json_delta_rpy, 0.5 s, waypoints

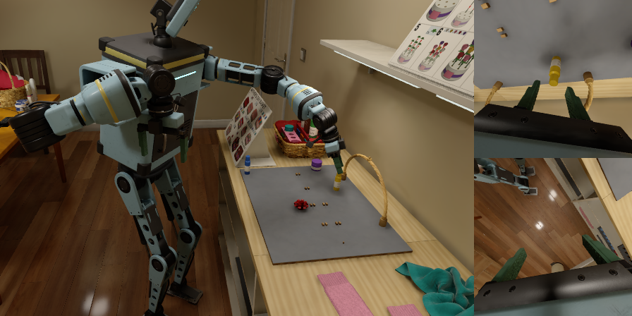R 297 -364 1140, 0 0 -100, 99 17 0, 110. L 696 227 933, 41 6 -91, -17 98 -1, 50. Base. Camera 866 -1081 1576, -39 81 -44, 90 44 3

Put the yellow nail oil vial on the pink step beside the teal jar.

{"right": {"position": {"x": -0.1, "y": 0.3, "z": -0.1}}, "left": {"position": {"x": 0.9, "y": 0.4, "z": -18.1}, "rotation": {"roll": 0.4, "pitch": -0.7, "yaw": 0.3}}, "base": {"forward": 0.1, "left": -0.1, "turn_left": 0.0}}
